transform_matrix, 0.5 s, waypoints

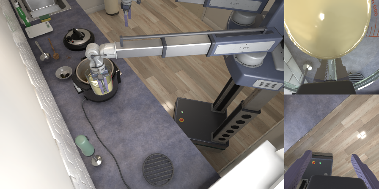R 795 -169 303, 0 0 -100, 0 -100 0, 80. L 765 456 308, -13 18 -98, -81 -59 0, 15. Camera 463 967 1118, 10 -54 -83, -98 -20 1
right matrix: 1.000 0.000 -0.002 0.795 0.000 -1.000 -0.002 -0.169 -0.002 0.002 -1.000 0.303; gripper: 0.080
left matrix: 0.572 -0.810 -0.125 0.765 -0.791 -0.586 0.177 0.456 -0.217 -0.002 -0.976 0.308; gripper: 0.015

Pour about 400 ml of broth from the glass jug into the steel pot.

right matrix: 1.000 0.000 0.000 0.794 0.000 -1.000 -0.001 -0.169 0.000 0.001 -1.000 0.304
left matrix: 0.529 -0.811 -0.249 0.766 -0.736 -0.585 0.342 0.456 -0.423 0.003 -0.906 0.325; gripper: 0.000
